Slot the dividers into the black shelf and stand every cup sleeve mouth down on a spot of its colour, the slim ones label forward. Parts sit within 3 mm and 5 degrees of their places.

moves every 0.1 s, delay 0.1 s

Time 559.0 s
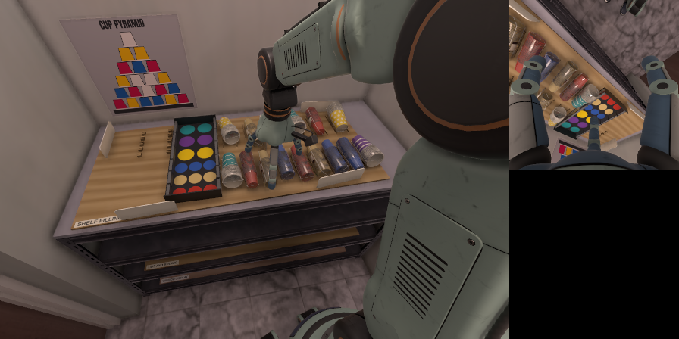C549 R513613355500600499409499458142t500418647i571541647m429541647e537512281

hold
R500496501
R499488501e500489500
R499481501501500500500e500478501
R499482502e499475503
R500492501499500500500e499483504
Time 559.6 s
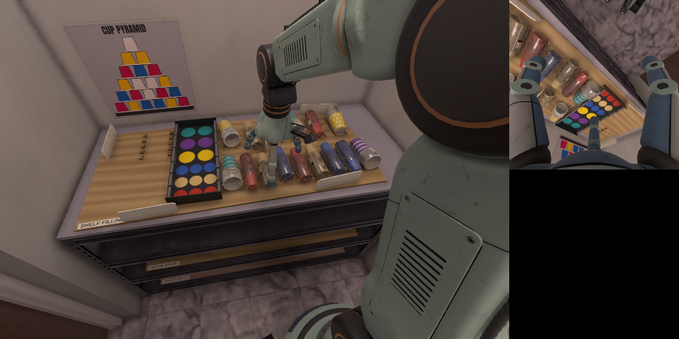C549 R512612356500600501409500458142t500418647i571541647m429541647e537511281

R501499498
R502501496
hold
hold
hold
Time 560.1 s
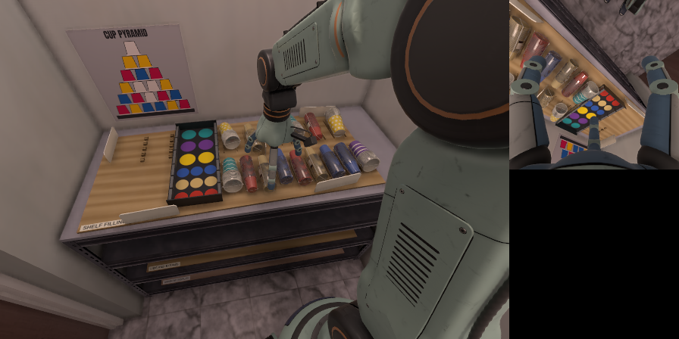C549 R512613356499600500409499458142t500418647i571541647m429541647e537511282

Rt500498498i500500499m500500499
Rt500508502i490494503m510494503
Rt500521506i488493504m512493504
Rt500521506i487493504m513493504
Rt500521505i491495502m509495502
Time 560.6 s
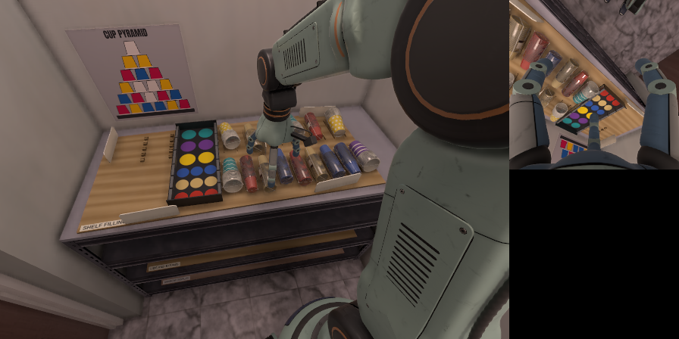C549 R512613356500600500409499458120t500435651i560535650m440535650e537511282

Rt500522503i493496501m507496501
Rt500522501i495497500m505497500
Rt500522500i496497500m504497500
Rt500521497i496498499m504498499
Rt500522495i496498499m504498499
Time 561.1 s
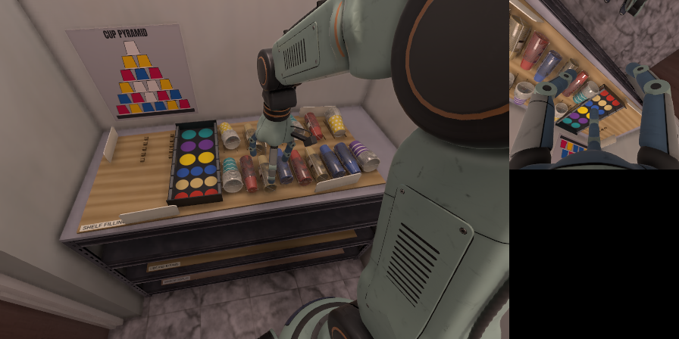C549 R512613356500600500409499458088t500464654i552530651m448530651e537511282

Rt500523493i496498499m504498499
Rt500520494i495497499m505497499
Rt500514495i495497499m505497499
Ri495497499m505497499 B504503499
Ri496497499m504497499 B510509498
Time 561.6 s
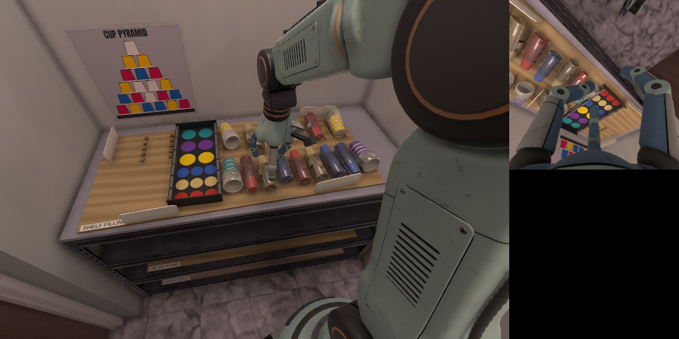C549 R512613356499600500409499458057t500494645i545526649m455526649e537511282

Ri496498498m504498498 B517515497
Ri496498498m504498498 B523520495
B528525494
B533529494
B537531493
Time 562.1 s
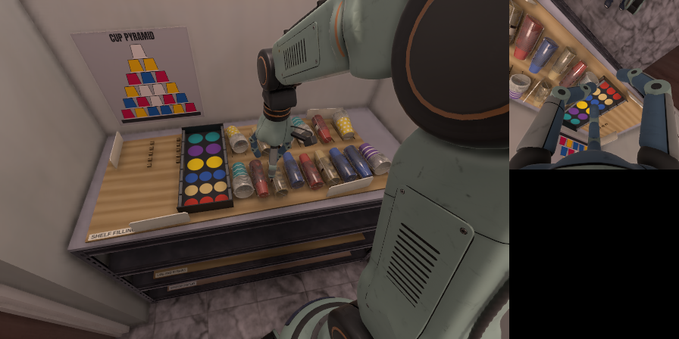C549 R512613356499600500409499458047t500496644i539523647m461523647e539511281

B539533492
B540535492
B540534492
B538533492
B535530493
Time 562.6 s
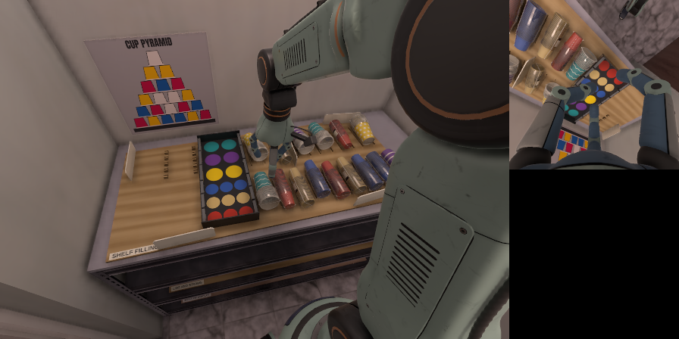C549 R512613356500600500409499458047t500496644i539523647m461523647e540511281

B530526494
B526523495
B520518496
B514512497
B507506498
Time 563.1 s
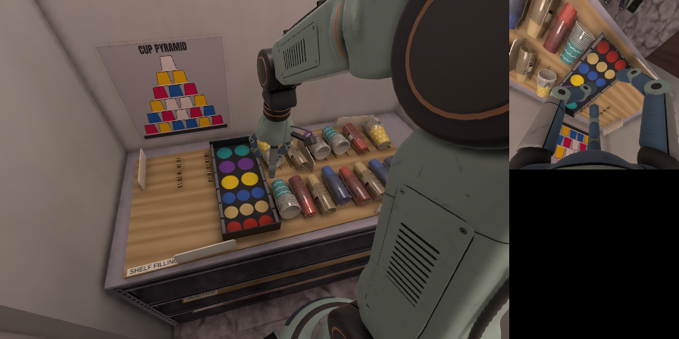C549 R513613356500600499409500458047t500496644i539523647m461523647e539511281

hold
R502499499500500500500
hold
hold
R498501500
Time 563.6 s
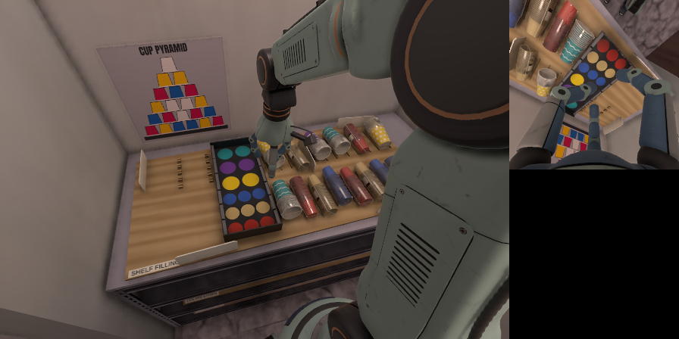C549 R512613356500600499409500458047t500496644i539523647m461523647e537511282

R496503496500499500500
R492507492500497500500
R484513486499491502500
R477519480498482503500
R471524474496470504500
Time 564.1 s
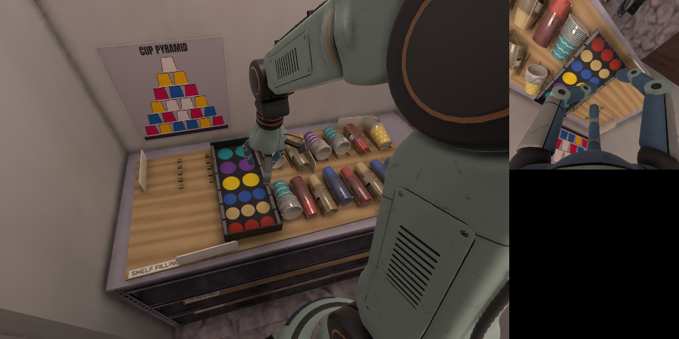C549 R505619349498600498417497445047t500496644i539523647m461523647e536511282

R466528470494460506500
R463531468492453506500
R463532468492452505500
R463533469491453503500
R464534470491454502500
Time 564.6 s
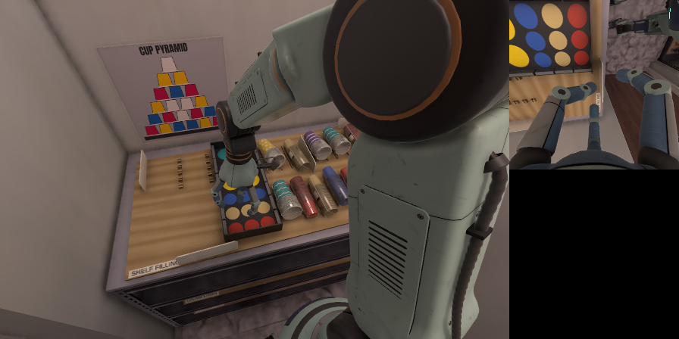C549 R488634333497598483478483404047t500496644i539523647m461523647e528514288

R469533474493464501500
R475533477495474500500
R485529486497487500500
R493523494499496501500
R498514499
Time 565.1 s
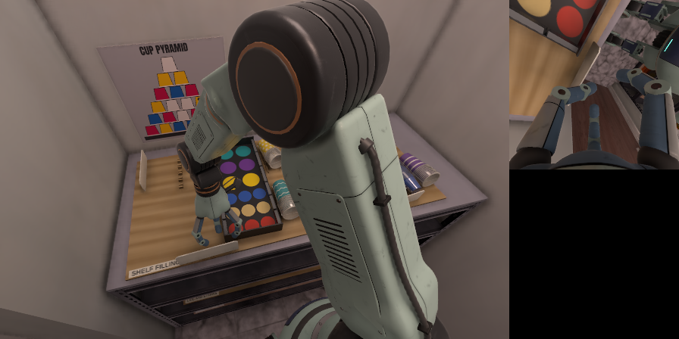C549 R475651322508596474527473408047t500496644i539523647m461523647e512524297

R500508500
R500504500
hold
hold
hold
R497504500
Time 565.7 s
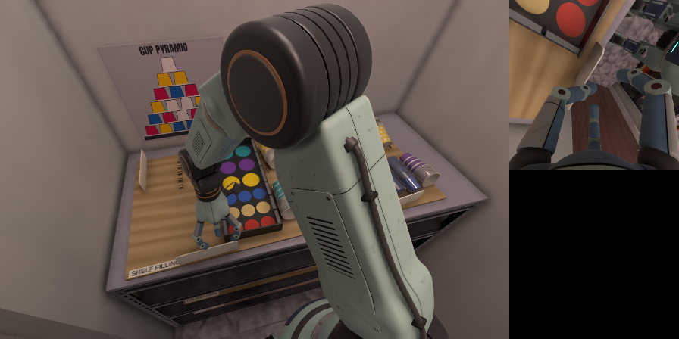C549 R475654322507596474527473407047t500496644i539523647m461523647e509526299

R492511499
R487521498
R485527497
R490527498
R496523499
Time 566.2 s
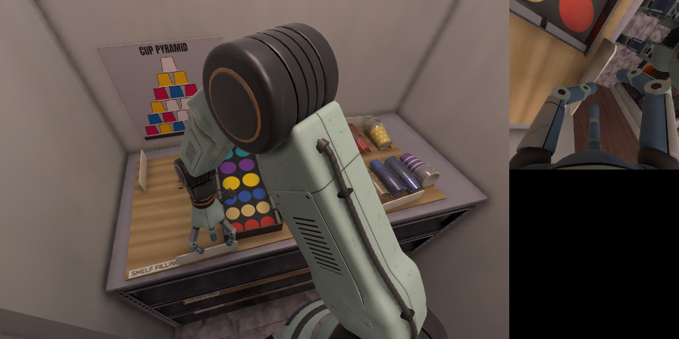C549 R469664321508596474527473408047t500496644i539523647m461523647e502533304

R499516500
R500511500
hold
hold
hold
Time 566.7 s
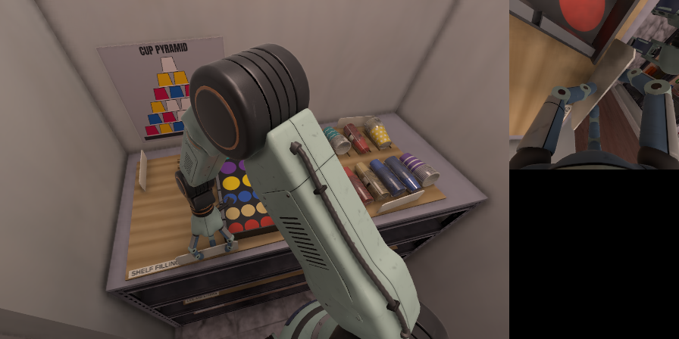C549 R469671320508596474527473407047t500496644i539523647m461523647e499536306

R500500500
Rt500510493i492495500m508495500
Ri495497502m505497502
Ri495497502m505497502
Ri495497502m505497502
Rt500500501i495497502m505497502
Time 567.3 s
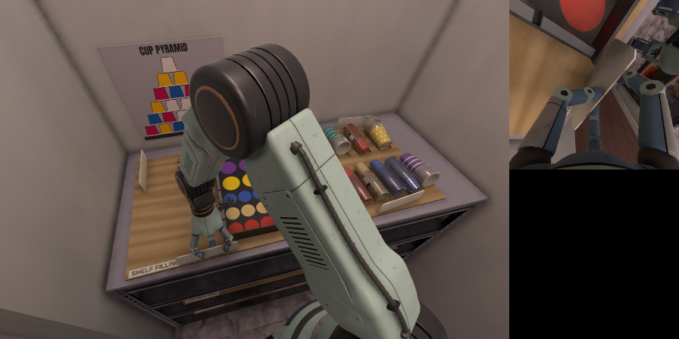C549 R469671320507596474527473407040t500505638i534520648m466520648e499536306

Rt500501499i495496502m505496502
Rt500501498i495496502m505496502
Rt500497500i495496501m505495501
Rt500493502i495495501m505495501
Rt500491503i494495501m506495501
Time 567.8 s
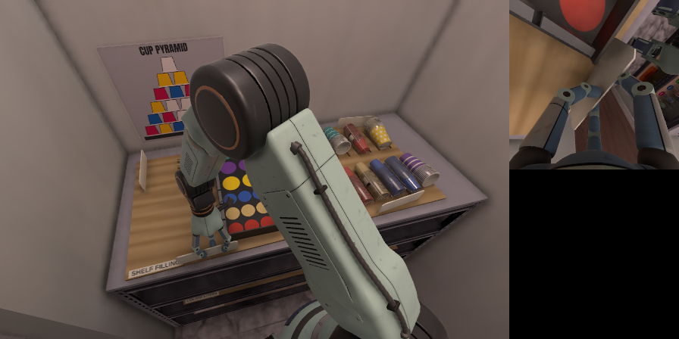C549 R469671320507596474527473407030t500503639i529517651m471517651e499536306

Rt500493502i492495500m508495500
Rt500502498i489494498m511494498
Rt500509495i487493496m513493496
Rt500511493i487493495m513493495
Rt500515490i487492494m513493494
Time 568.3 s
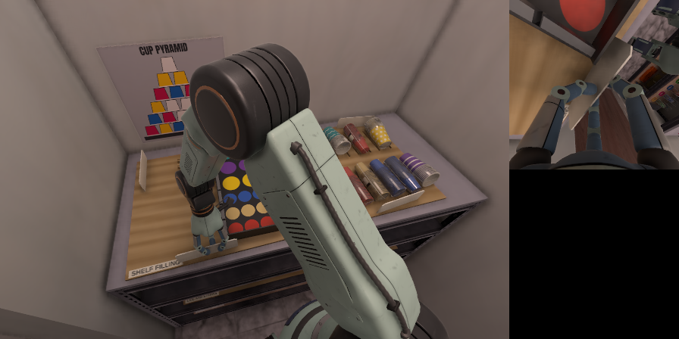C549 R469671320507596474527473407012t500499641i517511651m483511651e499536306

Rt500515489m512491494
Rt500513493i492491496m508491496
R500496500i494490497m506490497
R500490500t500512493i495490497m505490497
R500480500i495490497m505490497
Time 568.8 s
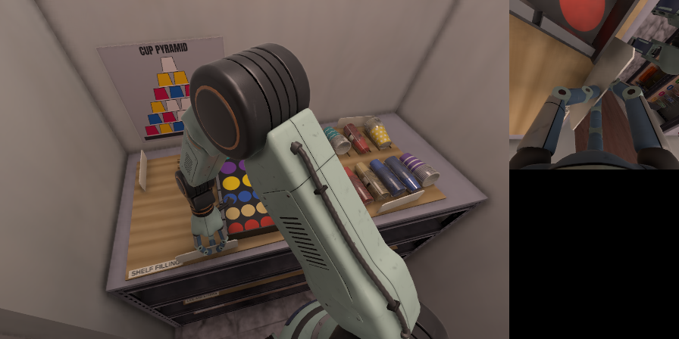C549 R469670320507596474527473407010t500502640i514513650m486513650e500536306

R500471500
R500463500
R501461500
R501470500
R500481500
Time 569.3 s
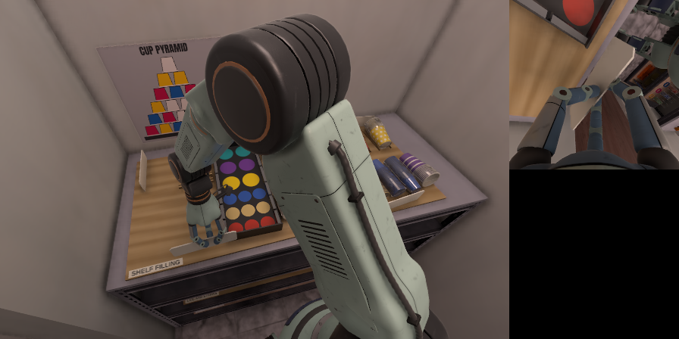C549 R469652321507596475527474407011t500502640i514513650m486513650e508526298

R499492500
hold
hold
hold
R501500507500501500500
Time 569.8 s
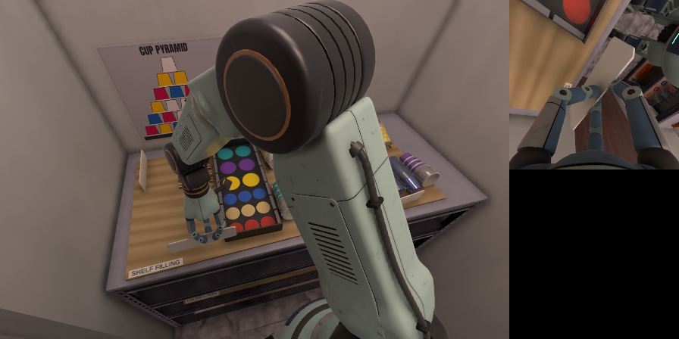C549 R469649320507596474527473407011t500502640i514513650m486513650e509525297

R501499515500503500500
R502499527500509500500
R504500537500518499500
R505500544500531499500
R505499546500542499500
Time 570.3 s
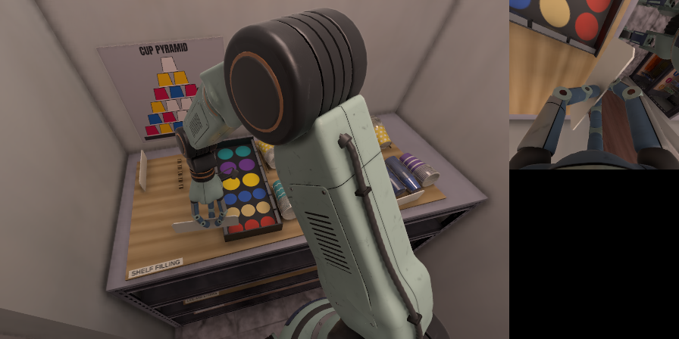C549 R470648337501596473499473404011t500502640i514513650m486513650e511529305

R505499544500548500500
R505499543500550500500
R505499541500550500500
R504499541500550500500
R504499542499551500500
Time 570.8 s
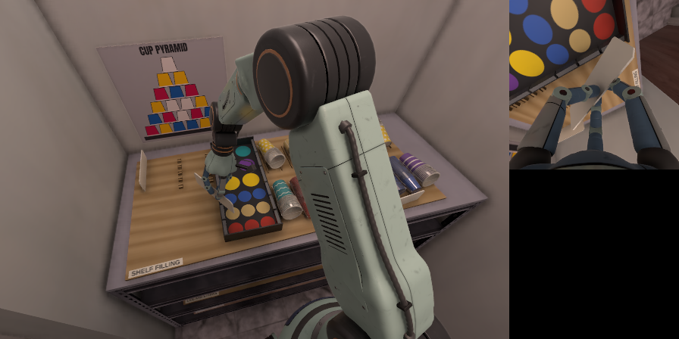C549 R472648361479596482421472445011t500502640i514513650m486513650e517532313

R504500540499549500500
R504500541500550500500
R504500540500549500500
R503500541500551501500
R503501541501550501500
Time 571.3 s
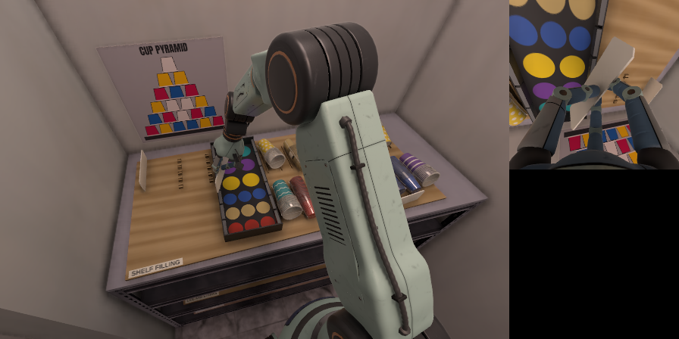C549 R474648384472596505409472532011t500502640i514513650m486513650e519535318

R503501542501551500500
R503502541500549500500
R503504544501546501500
R503506546501541500500
R503509542501528500500
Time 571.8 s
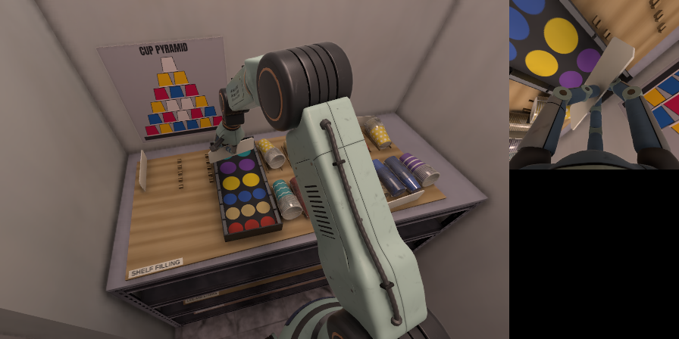C549 R476650406485596524462472588011t500502640i514513650m486513650e517542323

R502513533501514500500
R501515519501506500500
R501514507
R500510500
R500506499
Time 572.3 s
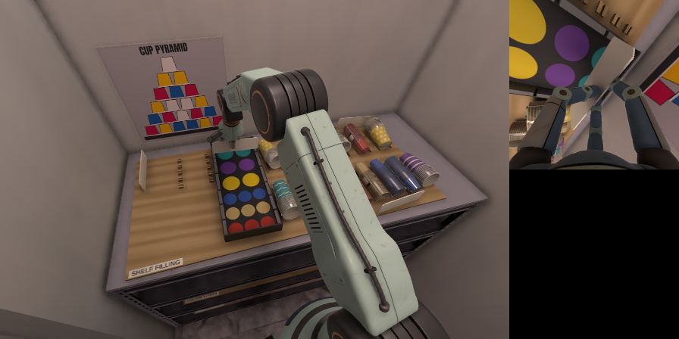C549 R477657418490596527481472594011t500502640i514513650m486513650e514555332

R500503500
R500501500
hold
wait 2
R498502499
R496504499
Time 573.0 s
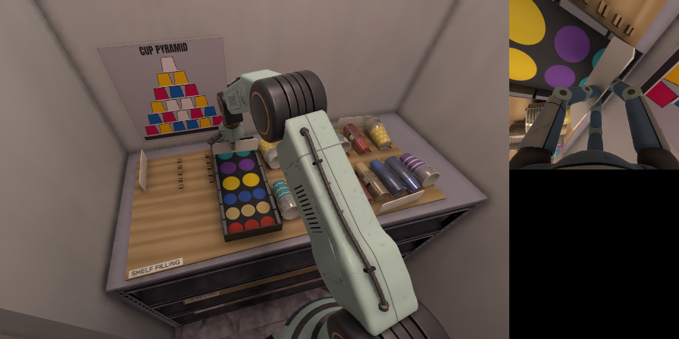C549 R477658418490596527481471594011t500502640i514513650m486513650e514555332

R496506500
R499507500
R500507500
R501506500
R502504501
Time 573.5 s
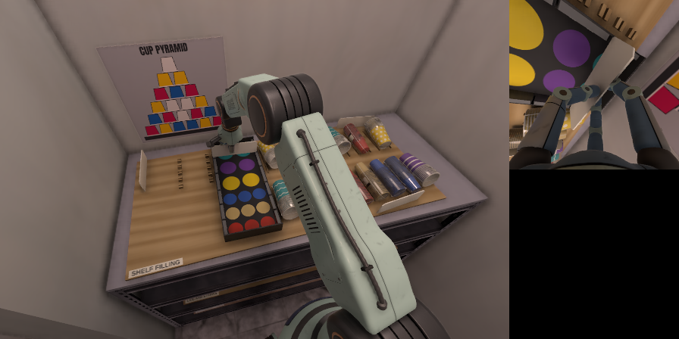C549 R476661418490596527481472594011t500502640i514513650m486513650e513557332

R502503501
R501504500501500499500
R500505500501500498500
R498507499501500497500
R498510499501500497500
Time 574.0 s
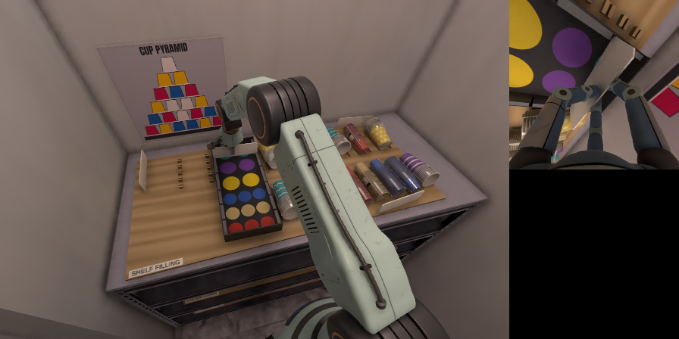C549 R476664418492596528481471594011t500502640i514513650m486513650e512558333

R499510500
R499508500500500499500
R499506500
R499505500
R500503500
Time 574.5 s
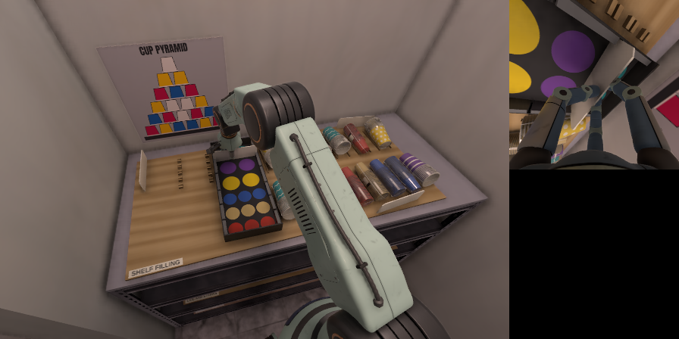C549 R476668418495596528480471594011t500502640i514513650m486513650e511561334

hold
hold
hold
R500500501t500509494i495493498m505493498
Rt500503498i499497499m501497499
R500500501t500499500i501500500m499500500
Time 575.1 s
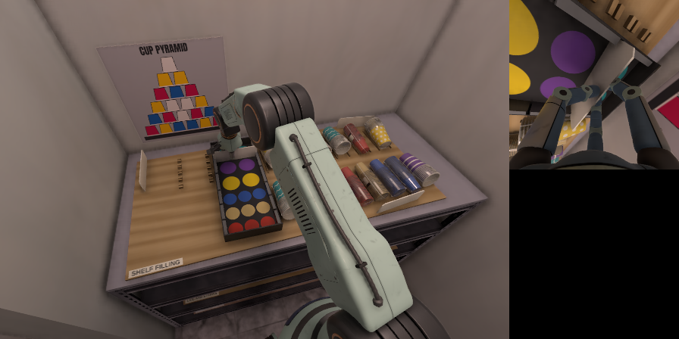C549 R476669418495596528480471594011t500502640i514513651m486514651e510562334

R499500502t500497500i503501500m497501500
Rt500495500i505502499m495502499
R500499501t500481503i512504497m488504497
R500496501t500466504i518507497m482507497
R499491500t500467504m484505497
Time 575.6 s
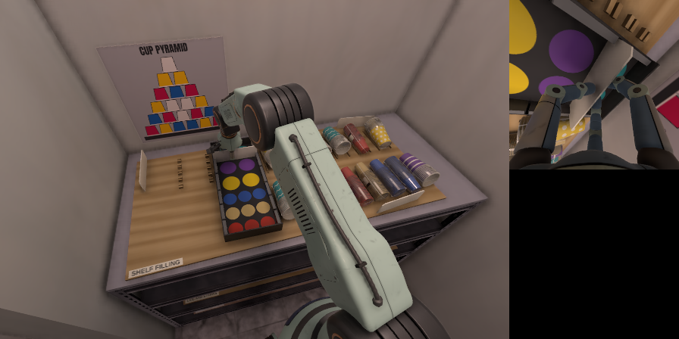C549 R476668419494596529480471594036t500482644i525517648m475517648e511562334

R495483498t500479503i510503499m490503499
R488478495500499499500i504500499
R474478490500494498500t500498501i501499499m499500500
R460480486501487496500
R450483483503476494500
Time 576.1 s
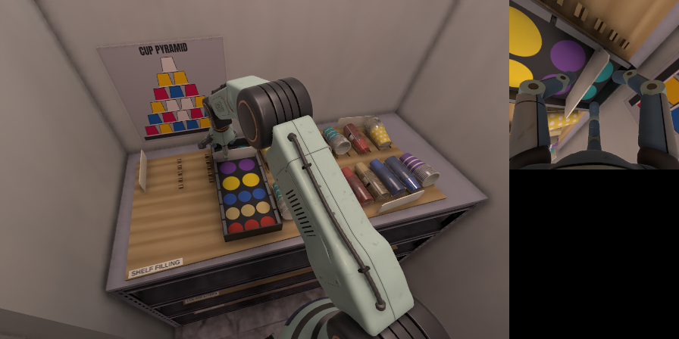C549 R467658416495596528473471592062t500461646i534519647m466520647e508558331

R446487481504467492500
R444489480506462491500
R444491480507461492500
R443491480508461493500
R443493480510461495500
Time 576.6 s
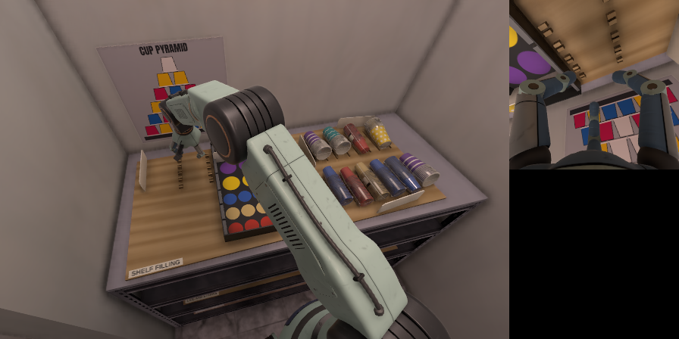C549 R437652405489594533420472552062t500461647i534519647m466520647e496558323

R443494480511461497500
R445495480510461498500
R445496480510462499500
R446499481510466501500
R453503484507477502500
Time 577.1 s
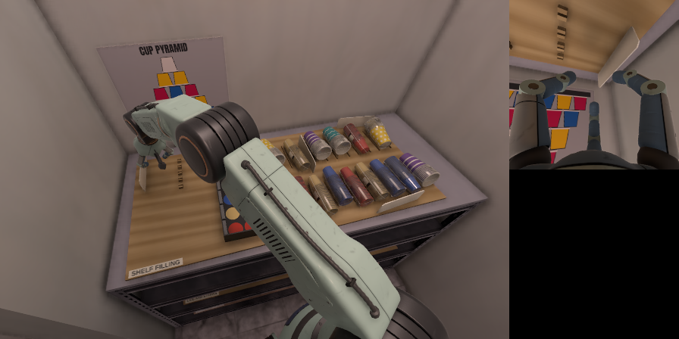C549 R405649394467588535406473480062t500461647i534519647m466520647e486562317

R462507487503487502500
R475512492501494502500
R488516496501498501500
R496513499
R500509500
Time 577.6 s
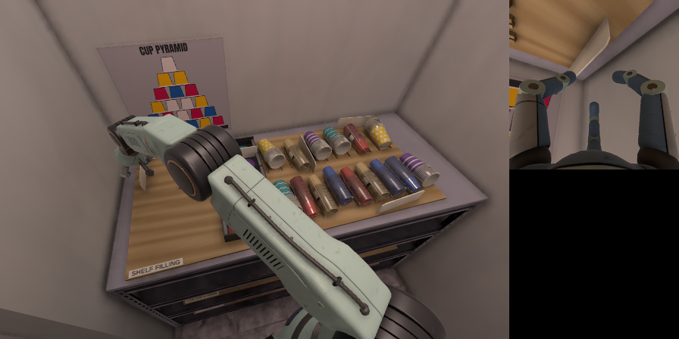C549 R390654389459585533412473461062t500461647i534519647m466520647e480572316

hold
hold
hold
hold
R500501501t500506500i495497500m506497500
R499502502t500512500i490494500m511493500
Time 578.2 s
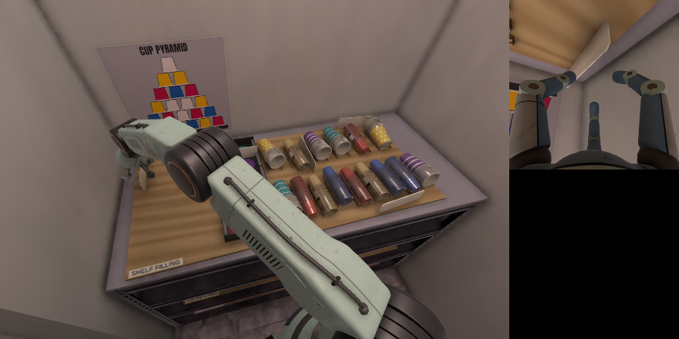C549 R390656389459585533412472461062t500461647i534519647m466520647e479573316

R499504503t500512500i490494500m511493500
R499505504t500512500i490494500m511493500
R498506505t500501500i498499500m502499499
R498508506t500506498i491495497m509495496
R498510507t500504500i496498500m504498500
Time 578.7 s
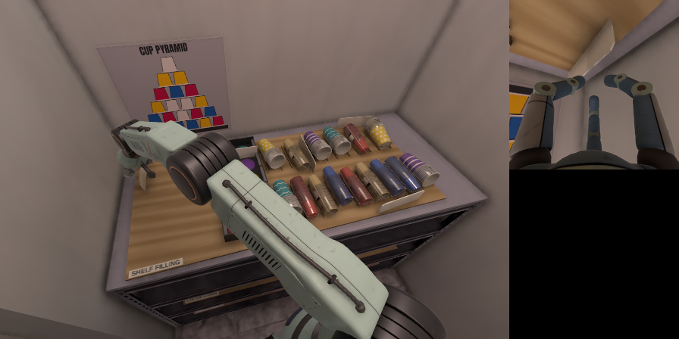C549 R390659391459585533412472462034t500475647i523513647m478512647e479577317

R498512507
R499513505t500499501i500500501m499501501
R499512503t500509497i488493495m511494495
R499511502t500501500i499500500m501499500
R500510501t500505498i494497497m507496497
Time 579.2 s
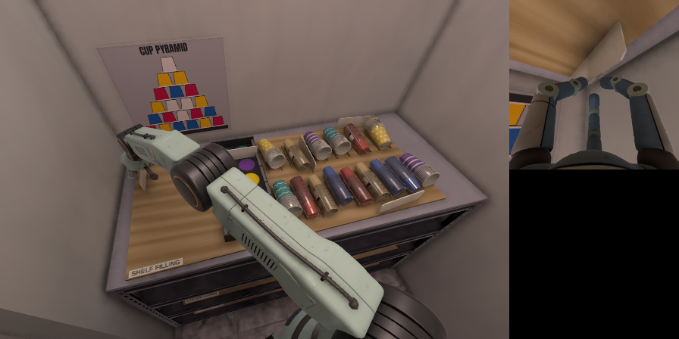C549 R389665394459585533412472461016t500483645i514508644m486508644e478585319

R500508500t500496501i505503502m495503502
R500506500t500497501i503502502
R500505500
R500505500
R500504500
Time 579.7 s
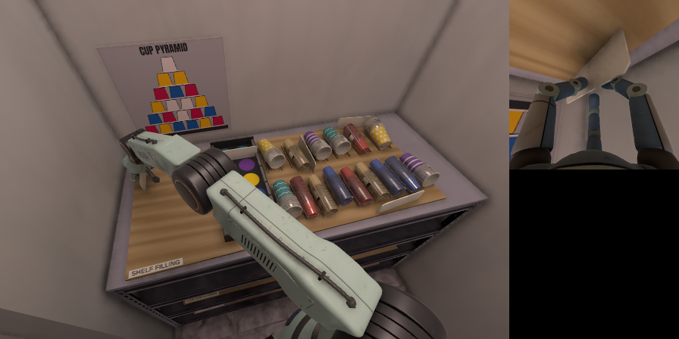C549 R389669394459585533412472461023t500480646i517510647m483510646e477589319

hold
hold
R500500500
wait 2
Rt500504500i496497500m503498500
hold
Rt500505500i495497500m503498500
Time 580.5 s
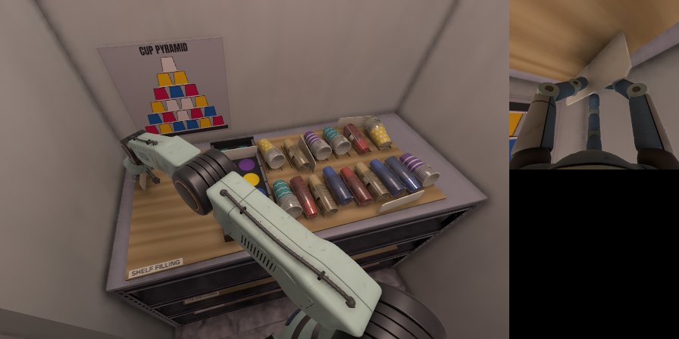C549 R389670394459585533412472461023t500481646i516510647m483510646e477589319

Rt500504500i495497499m504498500
Rt500504501i495497500
Rt500504500i495498500m504498500
Rt500505500i496498500m504498500
Rt500501499i495497499m504498500
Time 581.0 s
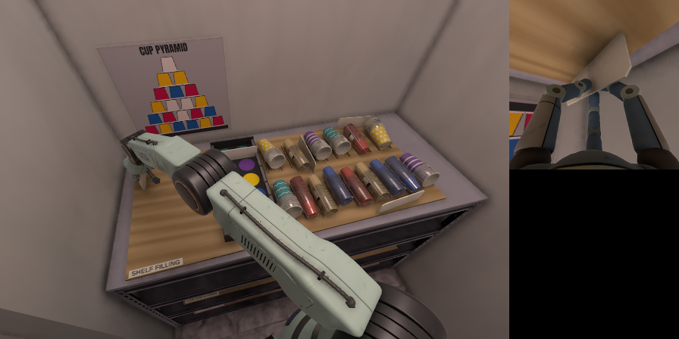C549 R389670394459585533412472461009t500487647i510506647m488507646e477589319

Ri495496499m504497500
Rm504497500
Rm504497500
Ri498499499
Rt500509496i489493493m510494493
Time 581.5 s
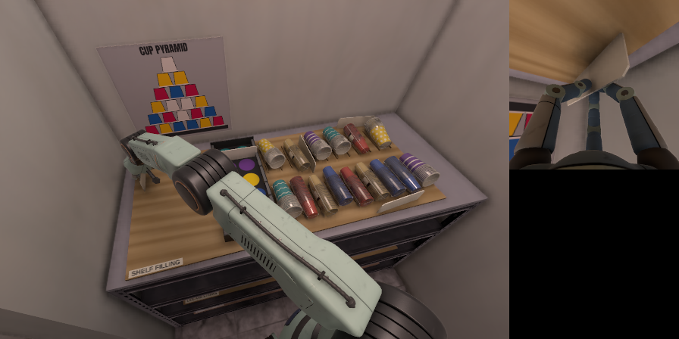C549 R389670394459585533412472461004t500487647i506504647m492505647e477589319

Rt500517491i479488484m519489485
Rt500522487i473484477m525486478
Rm524487480
Ri474485479
hold
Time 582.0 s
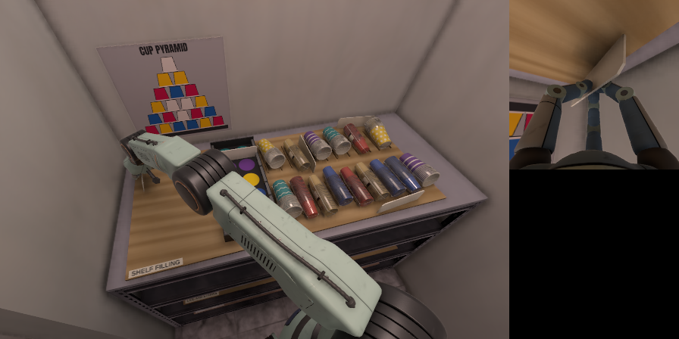C549 R389670394459585533412472461000t500489646i505502646m494503645e477589319

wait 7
R500501500
R500498500
R500493500
R500484500
R500476500
R500467500
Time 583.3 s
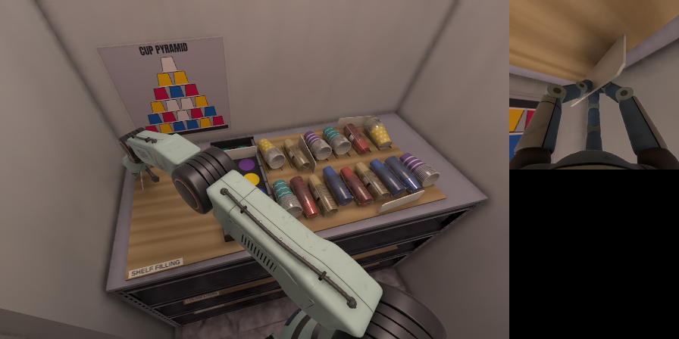C549 R389665394459585533412472461000t500489646i505502646m494503645e478585319

R500462500
R500464500
R500475500
R500487500
R500495500
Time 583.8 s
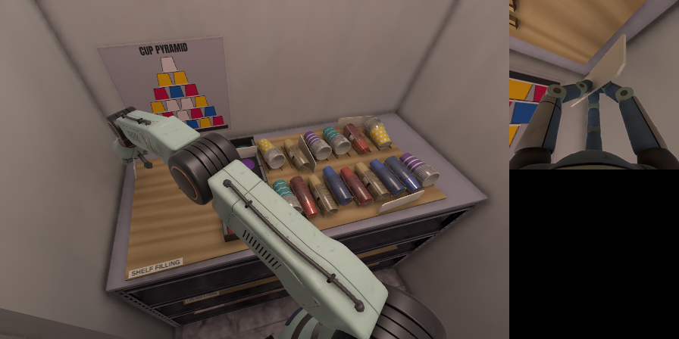C549 R389649394459585533412472461000t500489646i505502646m494503645e479577318

hold
hold
R507500499
R516500497500502500500
R530499495500507499500
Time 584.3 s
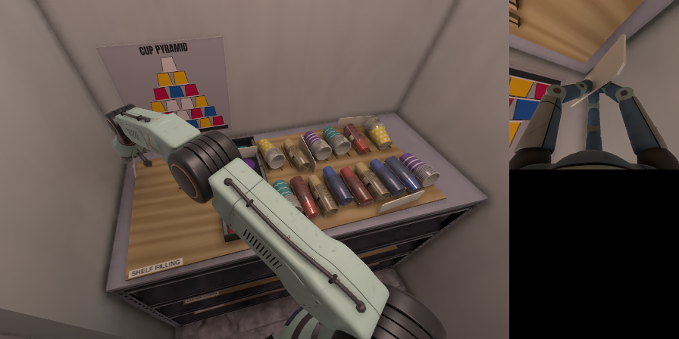C549 R391648394459585533412472462000t500489646i505502646m494503645e481571317

R543498493500514498500
R551498491499524496500
R554498490499533495500
R558498490499539494500
R559498491498541494500
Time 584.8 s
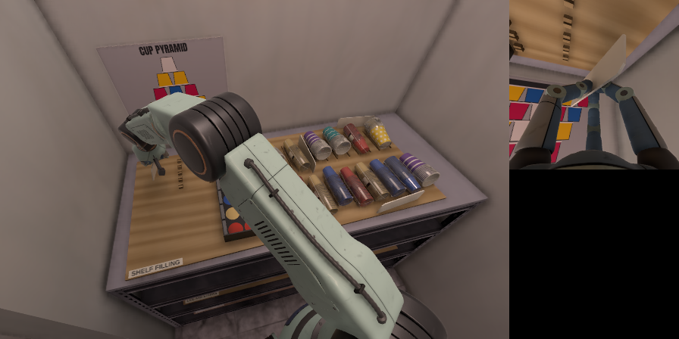C549 R414647390477587544403477495000t500489646i505502646m494503645e488553312

R561498491497543494500
R562499491496544494500
R562500492495544495500
R562501492494543496500
R562503492494540496500
